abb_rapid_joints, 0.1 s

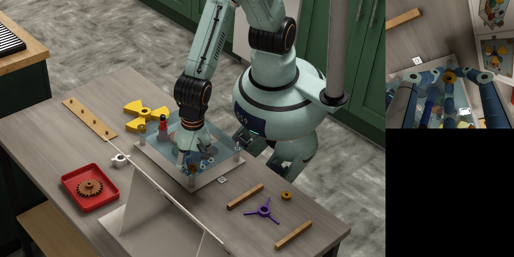R joints -21 21 104 -5 45 73, 425 171 70, -1 0 -100, 66 -75 -1, 21, tips 0 -19 146, 16 9 146, -17 9 146. Torso joints 165. Base. Camera 1171 1030 1115, -51 -59 -63, -77 64 2
MoveAbsJ [-21.0,21.1,104.2,-5.0,45.0,72.8], vmax, fine, tool0;
g_MoveTo 21.4;
Set_thumb [0.0,-18.8,146.3];
Set_index [15.6,9.2,145.5];
Set_middle [-17.1,8.8,146.3];
Set_torso [165.2];
Set_base [0.0,0.0,0.0];

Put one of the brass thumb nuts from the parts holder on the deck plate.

MoveAbsJ [-21.0,21.4,103.9,-4.9,45.2,101.3], vmax, fine, tool0;
g_MoveTo 6.3;
Set_thumb [0.0,-7.9,141.5];
Set_index [3.7,1.1,139.6];
Set_middle [-5.2,0.3,140.0];
